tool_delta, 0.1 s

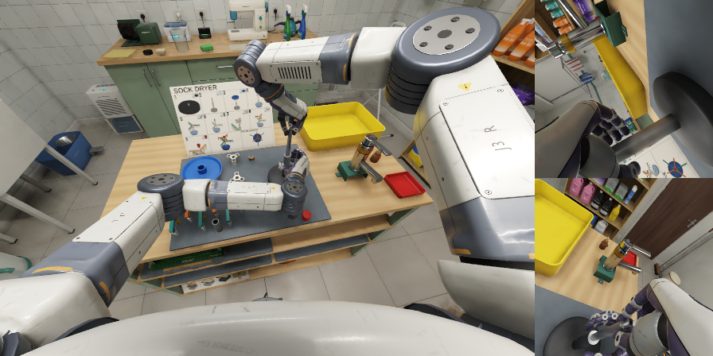R 74 349 471, 1 100 0, 100 -1 -2, 2, tips 13 34 124, 17 57 126, 6 45 63, -10 43 56, -22 42 51. L 75 482 466, -45 28 85, -89 -7 -45, 38, tips 15 -20 124, 21 -74 126, 4 -74 125, -13 -74 122, -28 -76 110. Camera 602, 0 78 63, 100 0 0

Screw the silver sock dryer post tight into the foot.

R500499500500500500498t500499500i500501500r500500500l500500500 L500500500500500500490t500495500i500505500m500505500r500505500l500503500
